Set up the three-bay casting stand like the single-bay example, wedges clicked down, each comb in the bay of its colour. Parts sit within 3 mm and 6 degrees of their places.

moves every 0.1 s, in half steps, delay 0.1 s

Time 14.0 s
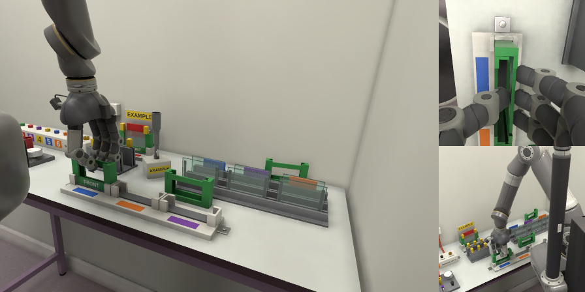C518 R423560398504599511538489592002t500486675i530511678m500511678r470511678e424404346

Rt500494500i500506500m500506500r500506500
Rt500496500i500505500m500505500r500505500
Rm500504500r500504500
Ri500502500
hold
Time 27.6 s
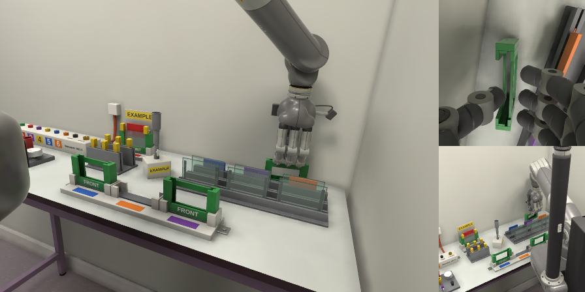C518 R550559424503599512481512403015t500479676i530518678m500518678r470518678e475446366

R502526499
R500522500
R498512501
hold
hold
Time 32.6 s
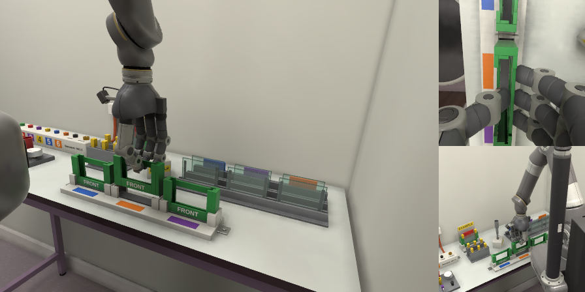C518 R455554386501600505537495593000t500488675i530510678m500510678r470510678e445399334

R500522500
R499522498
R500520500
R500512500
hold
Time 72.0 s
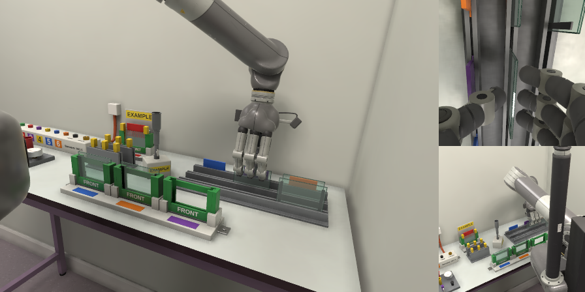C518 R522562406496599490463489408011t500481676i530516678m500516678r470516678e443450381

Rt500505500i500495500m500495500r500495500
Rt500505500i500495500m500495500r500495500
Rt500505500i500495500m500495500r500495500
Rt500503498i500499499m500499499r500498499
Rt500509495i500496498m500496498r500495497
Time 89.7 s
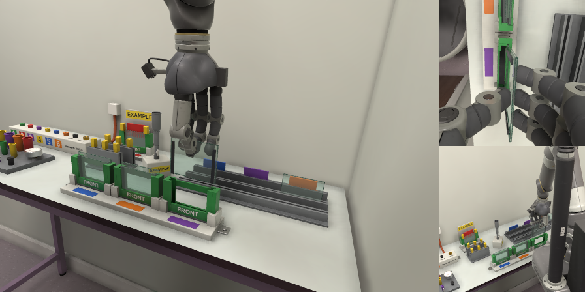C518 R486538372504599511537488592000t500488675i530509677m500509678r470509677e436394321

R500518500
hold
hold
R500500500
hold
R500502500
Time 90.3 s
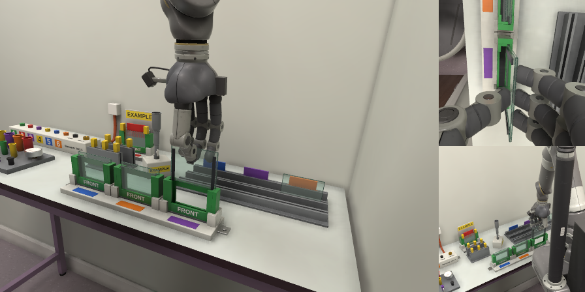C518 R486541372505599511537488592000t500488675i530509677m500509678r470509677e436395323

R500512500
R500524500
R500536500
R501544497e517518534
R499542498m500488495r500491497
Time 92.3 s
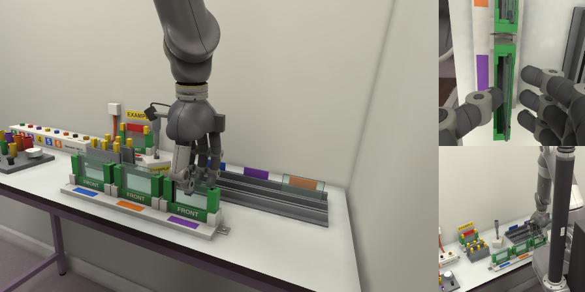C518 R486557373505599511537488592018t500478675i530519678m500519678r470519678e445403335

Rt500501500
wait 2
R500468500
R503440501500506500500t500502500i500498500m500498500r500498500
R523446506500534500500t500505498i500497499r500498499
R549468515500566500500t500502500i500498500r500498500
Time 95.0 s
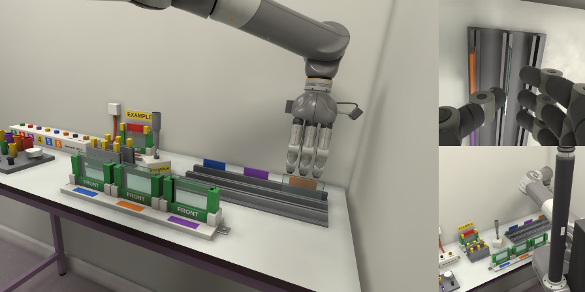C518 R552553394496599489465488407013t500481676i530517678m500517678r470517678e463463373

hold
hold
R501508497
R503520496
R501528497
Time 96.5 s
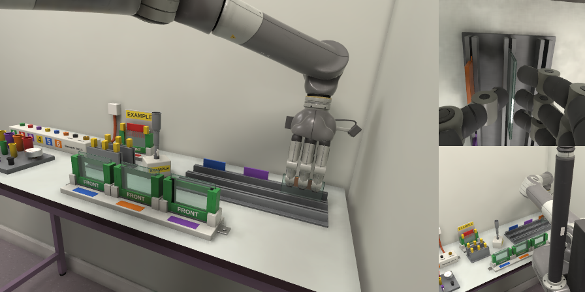C518 R553562394496599489463489408004t500485676i530514678m500513678r470513678e464468373

Rt500505500i500496500m500495500r500495500
Ri500496500m500495500r500495500
Rt500499499i500495500m500499499r500499499
Rt500505498i500499499m500496498r500497498
Rt500512495i500497498m500494497r500494497
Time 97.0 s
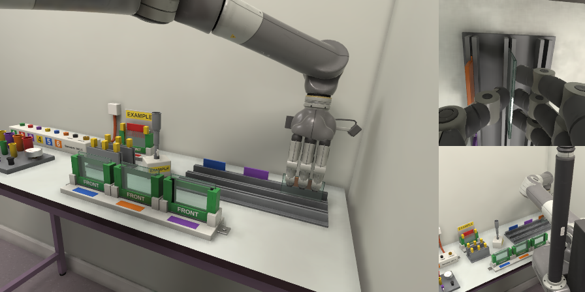C518 R553562394496599489463489408000t500486676i530509678m500509679r470509679e464468373

Rt500518492i500495497m500491496r500491496
Rt500518492i500493497m500490496r500491496
Rr500490496
Rt500516492
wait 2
R500486500
R500474500
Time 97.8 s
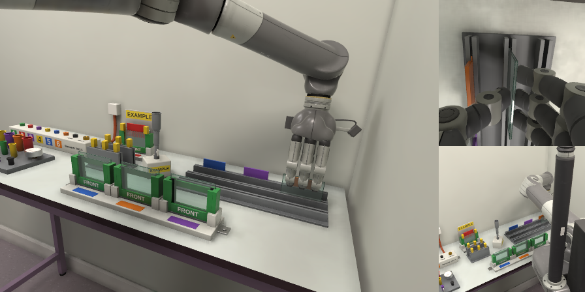C518 R553562394496599489463489408000t500488676i530510678m500509678r470509678e464468373

R499462498
R496456497500494500500
R481450485500470500500e468456503
R461448468500444500500e444434504
R445454459500424500500
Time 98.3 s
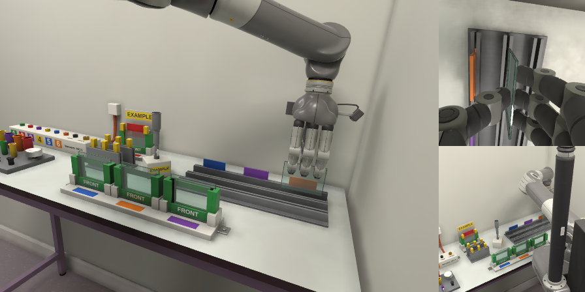C518 R551552393497599489473489404000t500488676i530510678m500509678r470509678e461460373

R440464454498414501500
R439472451498410501500
R437478452498408501500
R436478454497408499500
R437476461498410501500
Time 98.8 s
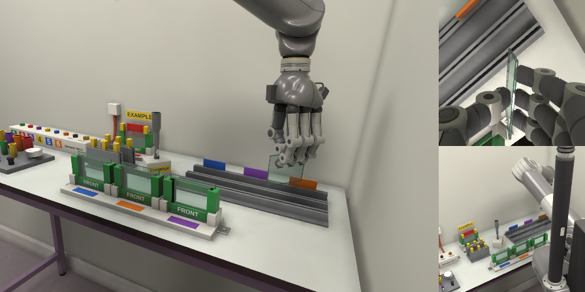C518 R535543380506599491551489414000t500488676i530510678m500509678r470509678e443434368

R433476467498410501500
R433478471498410501500
R431478475498410501500e476424422
R430476482498410501500
R427476488498410501500
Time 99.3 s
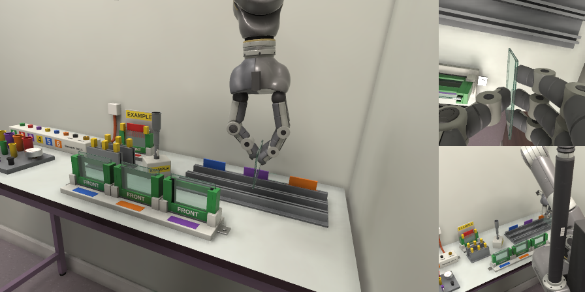C518 R515536371512599500599488493000t500488676i530510678m500509678r470508678e432405343

R426478491498410501500i500492497r500492497
R425480494498410501500
R425486498499410503500
R428498499499412503500
R434512498500418500500
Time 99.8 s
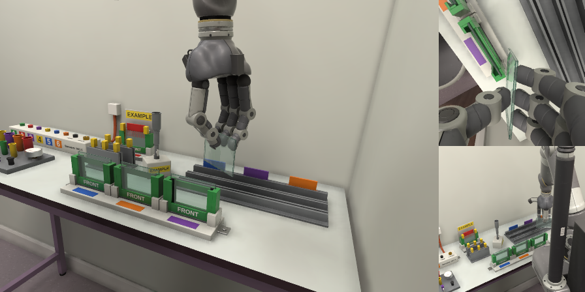C518 R496531370509599508574488566000t500488676i530510678m500509678r470509678e430395324

R452526498500444500500
R475534499499470503500
R491524500499488503500
hold
hold
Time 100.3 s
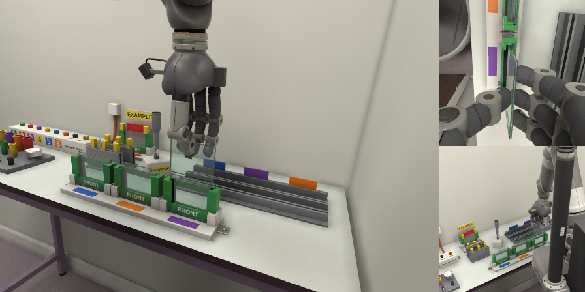C518 R485537370505599511537488592000t500488676i530510678m500509678r470509678e432394320

hold
R503512501503500505500
R504522500505498509500
R504520500
R501514502
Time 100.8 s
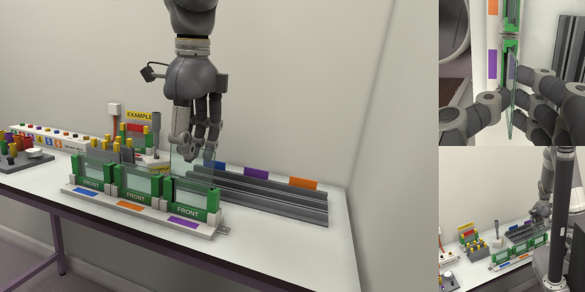C518 R485539369501599512537488592000t500488676i530510678m500509678r470509678e435395322

R500508500
hold
R499508498500500496500
R496512500498500492500
R495508503
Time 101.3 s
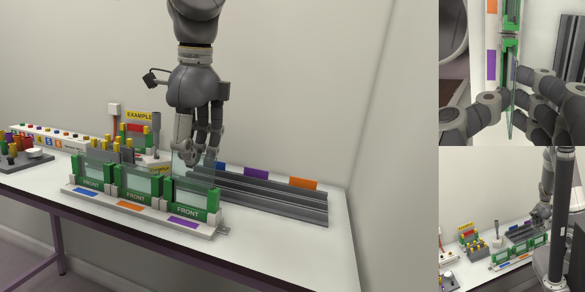C518 R485543369503599512536487592000t500488676i530510678m500509678r470509678e436396325

hold
hold
hold
R501516502e501508520
R500532504e509516531
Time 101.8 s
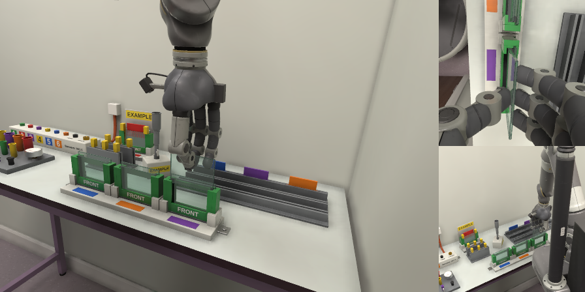C518 R485544370504599512536487592000t500488676i530510678m500509678r470509678e435397327

R502532508
R504524507
R504516507
R505508509t500512494i500494497m500492497r500493497
R503504510t500504498i500498499m500497499r500498499
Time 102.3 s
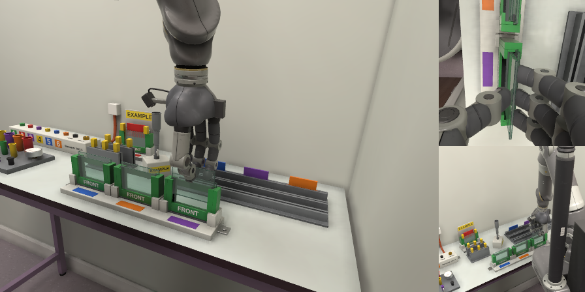C518 R486551371504599512536488592000t500488676i530510678m500509678r470509678e438400332

R502502508t500499500i500501500m500501500r500501500
R504504507t500498500i500502500m500502500r500502500
R504506507t500500499i500501500m500501500r500501500
R503512505t500499500i500502500m500502500r500502500
R502518504t500498500i500504500m500505500r500505500
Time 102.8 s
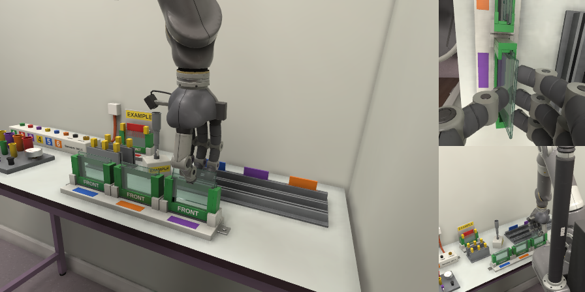C518 R486552373504599512536488592003t500484676i530512678m500511679r470510678e439401334

R502524504t500494500i500507500m500508500r500508500
R501526502t500494499r500507500
R500524500t500496499
R499520498t500496499i500504501m500504500r500504500
R497512495
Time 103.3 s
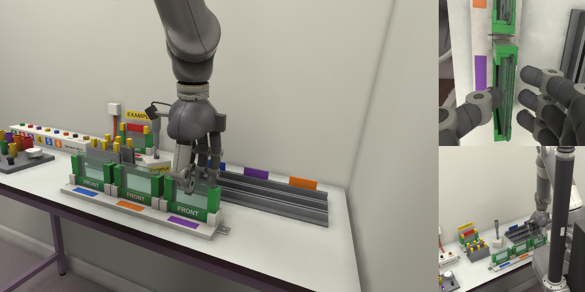C518 R486558373504599512536488592019t500476676i530519678m500519679r470519678e444404338

R496502493t500500501i500502500
R499498494t500502501
Rt500502500
hold
hold
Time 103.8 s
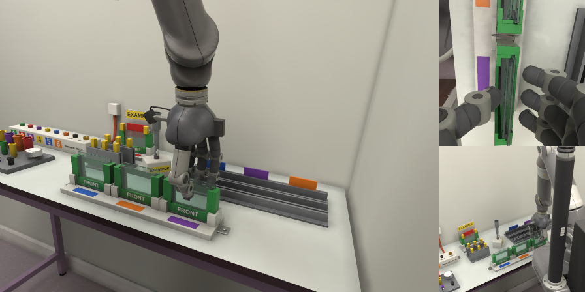C518 R486559372504599512536487592022t500476676i530521678m500521679r470521678e444404337

hold
R499488498
R500472500
R500454500
R493442504i500501500r500501500
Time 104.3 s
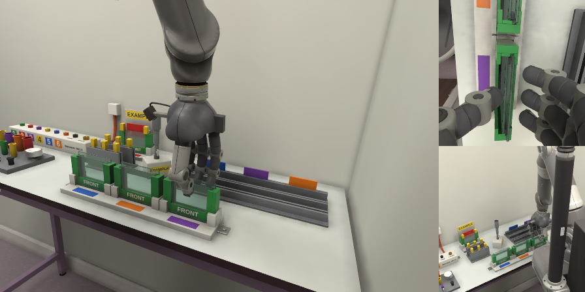C518 R486556372504599512536487592021t500477676i530521678m500521679r470521678e442402335

R458446519
R420460537
R398480550
R390496557e435500509
R391502563
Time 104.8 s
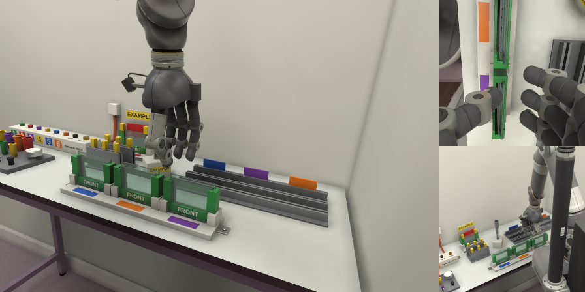C518 R471544379504599512536487592021t500477676i530522678m500521679r470522678e428396328

R394504570500502500500
R402504580
R410504587
R419504596
R427504603501500502500
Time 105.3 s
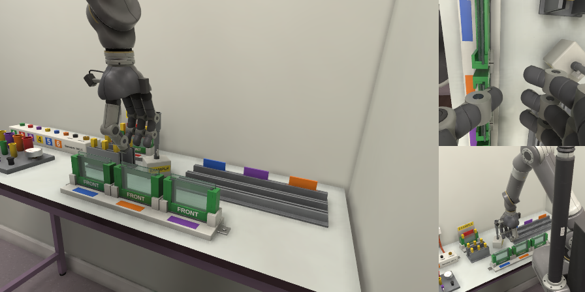C518 R440545403505599511537488592021t500477676i530522678m500521679r470522678e408403338

R432508605501502502500e452546552
R440512598
R454518573
R474520545
R492514520
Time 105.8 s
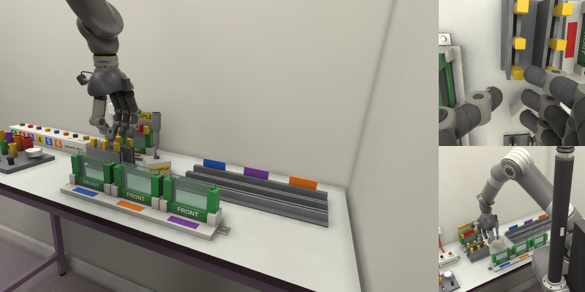C518 R425548426505599511538489592021t500477676i530522678m500521679r470522678e399413349

R500504504
hold
hold
hold
hold
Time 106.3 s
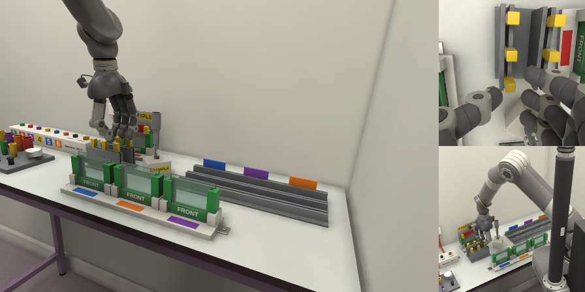C518 R424550429504599512538488592021t500477676i530522678m500521679r470522678e399415351

R499510498
R499522498499498498500
R500528500
R501528502
R502524499
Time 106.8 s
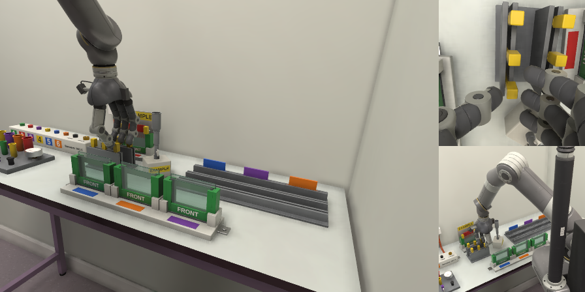C518 R424556429505599511537488592021t500477676i530522678m500521679r470522678e399418354

R502520499
R500512500
R500504500
hold
Rt500504500i500496500m500495500r500495500
Rt500505500i500495500m500494500
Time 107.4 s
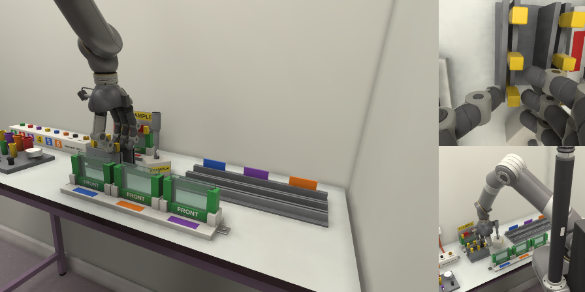C518 R424558429505599511537488592020t500477676i530521678m500520679r470521678e399419356

Ri500495500r500495500
Rt500501499i500499499m500498499r500498499
Rt500503498i500499499m500497498r500498499
Rt500505498i500499499r500498499
Rt500504499m500497499
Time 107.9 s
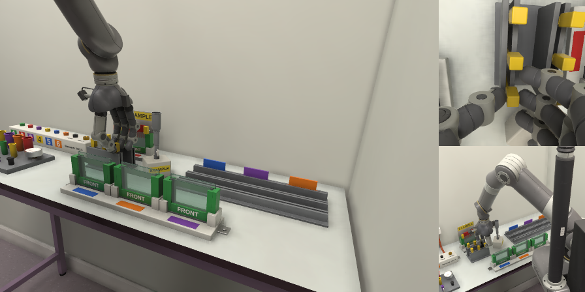C518 R424558429505599511537488592011t500482675i530517677m500516678r470516678e399419356

hold
Ri500499500m500496499
R500496500r500499500
R500482500
R500466500
R502452499i500499500
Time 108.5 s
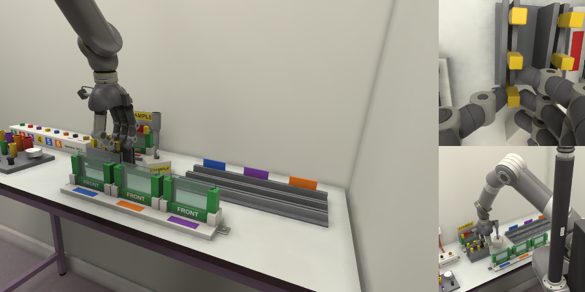C518 R424557429505599511537488592011t500483675i530516677m500517678r470515677e399418355

R502442499t500503499
R500440500
R503442496500504500500m500495499
R521444480500528500500e487476466
R541450461500556500500
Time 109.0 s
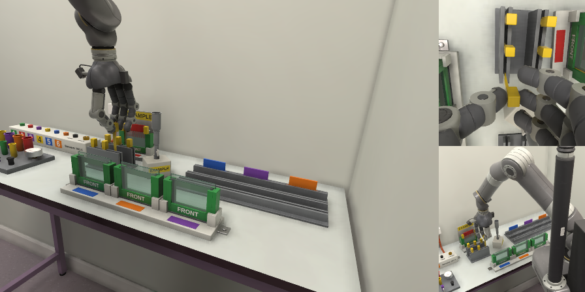C518 R424542429505599512538487591010t500483675i530515677m500517678r470514677e399411347

R555466445500576500500r500499500
R565480439498588501500
R570488435497592499500
R570490435497592499500
R568490436499594498500e476510501
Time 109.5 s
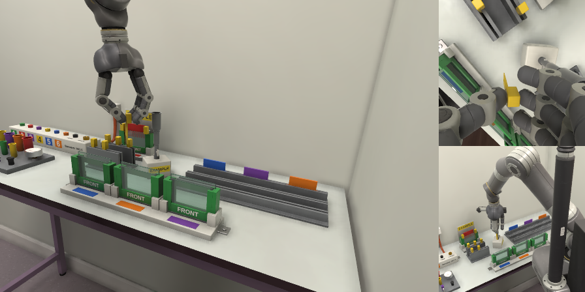C518 R441532412511599505593488535010t500483675i530515677m500516678r470513677e394406338

R570490435499594498500e475516508
R568490436498592501500e482518514
R570490435498592501500
R573490436499592498500
R573490436499592498500
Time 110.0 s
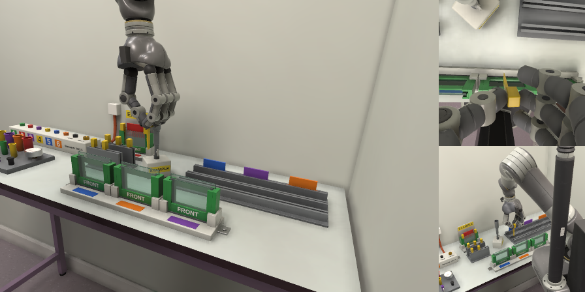C518 R459530395510599495589489457010t500483675i530515677m500516678r470513677e390410341

R568490436497592499500
R570490435498592501500
R571490436500592500500
R572492434497590499500
R568506436497588499500
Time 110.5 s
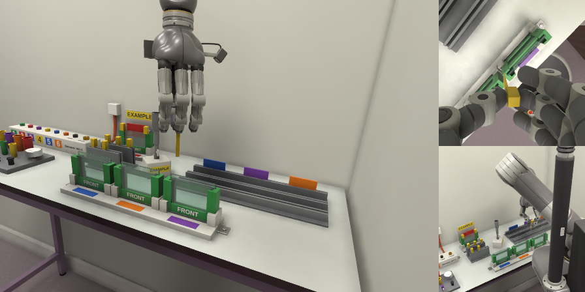C518 R480527375501599489513489401010t500483675i530515677m500516678r470513677e396418354

R563524443500582500500
R542538463500552500500
R518542482499522498500
R503526494499506498500
R499508498
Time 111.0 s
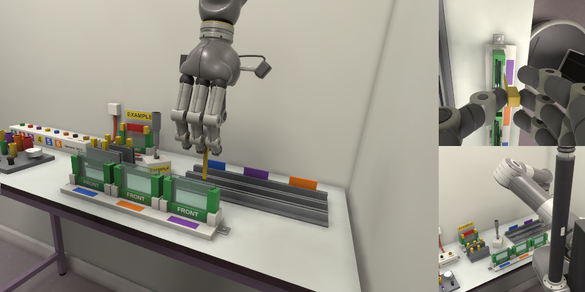C518 R491534365495599489463488408010t500483675i530515677m500516678r470513677e404427363

hold
hold
R499506503496500502500
R500514504494500501500
R502520504
